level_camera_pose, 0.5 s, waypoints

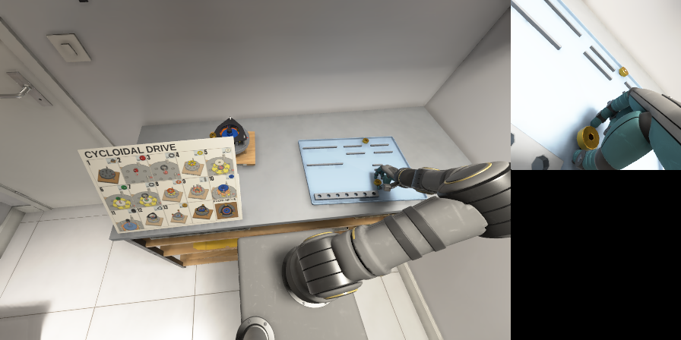R 470 671 390, 0 100 0, 5 0 100, 21, tips 13 16 104, 13 62 105, 6 36 62. Base. Head -6 57. Camera 690, 0 83 55, 100 0 0
R617668347500600500505500600021t500500500i500500500m500500500 B500500500 E500500

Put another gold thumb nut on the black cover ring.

R617668347500600500505500600010t500506500i500492500
